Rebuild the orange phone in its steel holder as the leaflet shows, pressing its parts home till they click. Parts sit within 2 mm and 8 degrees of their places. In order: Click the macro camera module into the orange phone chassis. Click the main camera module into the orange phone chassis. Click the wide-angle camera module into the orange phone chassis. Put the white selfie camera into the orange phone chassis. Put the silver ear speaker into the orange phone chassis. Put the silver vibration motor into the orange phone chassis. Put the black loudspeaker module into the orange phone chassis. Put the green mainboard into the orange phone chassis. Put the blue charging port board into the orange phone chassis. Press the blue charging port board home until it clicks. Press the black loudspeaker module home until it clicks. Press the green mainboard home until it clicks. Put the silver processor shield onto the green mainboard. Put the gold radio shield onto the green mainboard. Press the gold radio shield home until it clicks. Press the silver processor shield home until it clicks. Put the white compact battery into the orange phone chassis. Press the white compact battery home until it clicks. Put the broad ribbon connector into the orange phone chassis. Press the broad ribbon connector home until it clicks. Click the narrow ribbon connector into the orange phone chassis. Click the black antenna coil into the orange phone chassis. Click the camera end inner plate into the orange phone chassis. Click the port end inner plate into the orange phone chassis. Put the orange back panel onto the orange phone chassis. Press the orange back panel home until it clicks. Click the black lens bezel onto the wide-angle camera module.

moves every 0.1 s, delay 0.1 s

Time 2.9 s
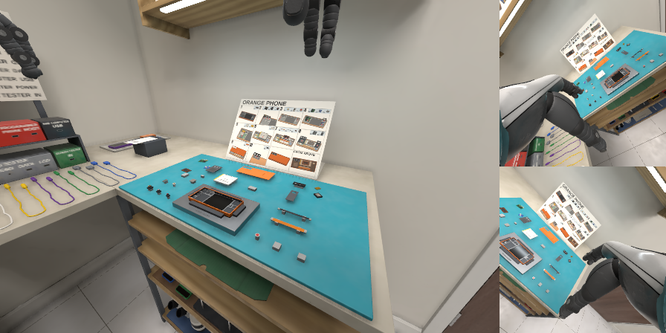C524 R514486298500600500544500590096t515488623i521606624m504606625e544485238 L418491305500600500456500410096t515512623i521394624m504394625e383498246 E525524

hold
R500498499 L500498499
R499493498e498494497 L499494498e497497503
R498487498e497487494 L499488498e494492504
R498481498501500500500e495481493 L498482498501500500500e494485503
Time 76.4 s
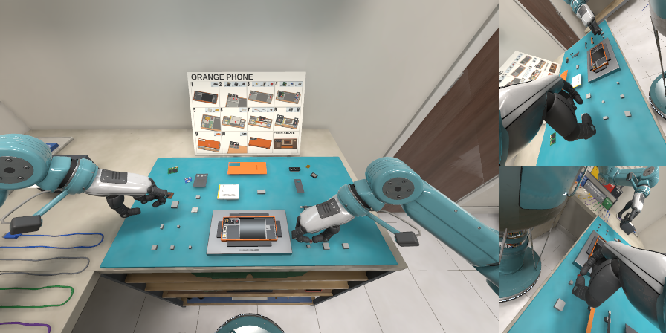C546 R535602292499600492400499499000t518535607i519555608m506544567e612581263 L439592305500600500410500457014t517473607i517433608m506457574e372567246 E500546

R455498521
R457503520t500504498i501497498
R469511514
R483517508
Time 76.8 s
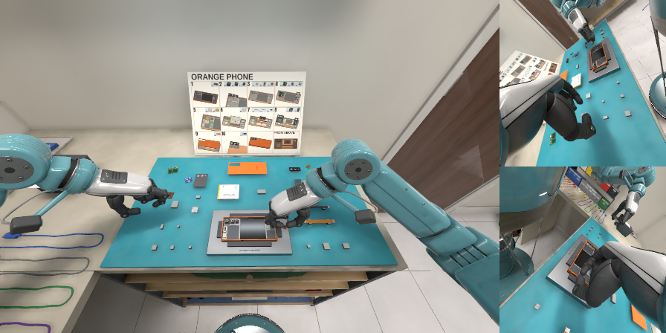C546 R519601299500600491400500499000t518535607i519555608m506544567e599584274 L439592305500600500410500457014t517473607i517433608m506457574e372567246 E500546

R493513503
hold
R500501500501499500500
hold
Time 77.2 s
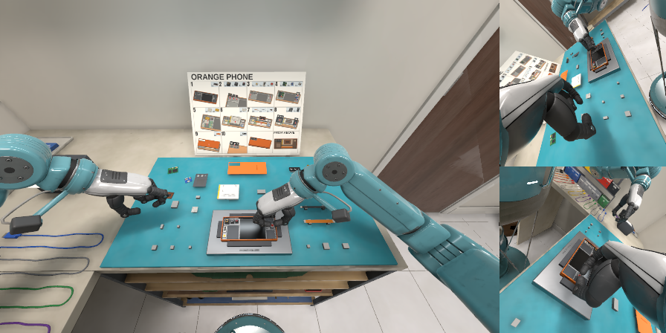C546 R514606301500600491400500499000t518535607i519555608m506544567e595586275 L439592305500600500410500457014t517473607i517433608m506457574e372567246 E500546

R501500500500500500500
R500500500
R500502501
R500504501
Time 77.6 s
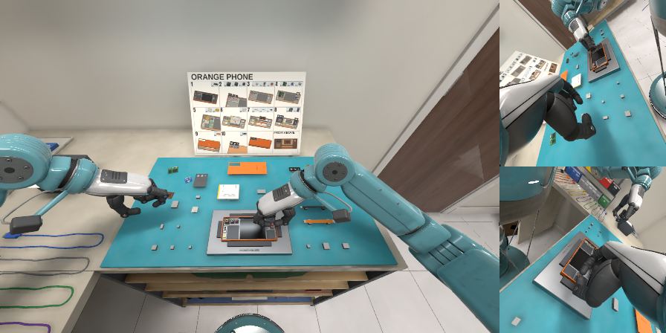C546 R514606301500600491400500499000t518535607i519555608m506544567e595586275 L439592305500600500410500457014t517473607i517433608m506457574e372567246 E500546

R500504501
R500503500
R500502500
hold
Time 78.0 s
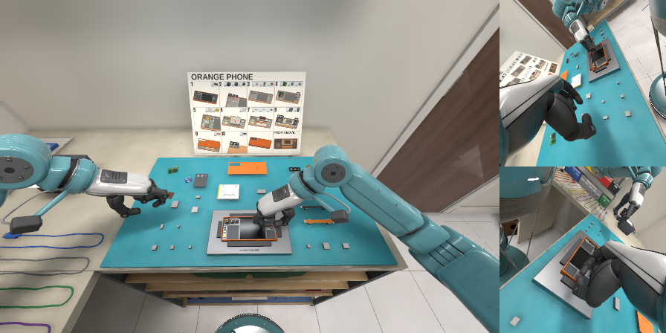C546 R514608301500600491400500499000t518535607i519555608m506544567e595587275 L439592305500600500410500457014t517473607i517433608m506457574e372567246 E500546

hold
Rt500502499i500497499
Rt500501500i500499500
Rt500499500i500501500
